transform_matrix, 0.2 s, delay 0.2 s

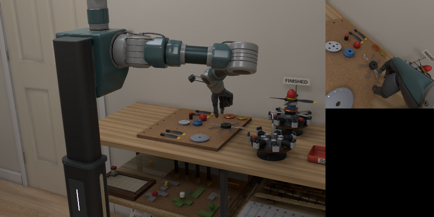R 495 -271 118, 1 -1 -100, 100 -1 1, 25, tips 15 19 124, 15 74 125, 6 43 74, -10 41 66, -22 39 60. Base. Camera -1105 -952 695, 82 49 -30, 50 -86 -5
matrix: 0.006 1.000 0.009 0.495 1.000 -0.006 -0.006 -0.271 -0.006 0.009 -1.000 0.118; gripper: 0.025; thumb: 0.015 0.019 0.124; index: 0.015 0.074 0.125; middle: 0.006 0.043 0.074; ring: -0.010 0.041 0.066; little: -0.022 0.039 0.060
base: 0.000 0.000 0.000

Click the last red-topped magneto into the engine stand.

matrix: -0.465 0.886 0.004 0.562 0.886 0.465 -0.003 -0.173 -0.004 0.002 -1.000 0.115; little: -0.021 0.039 0.060
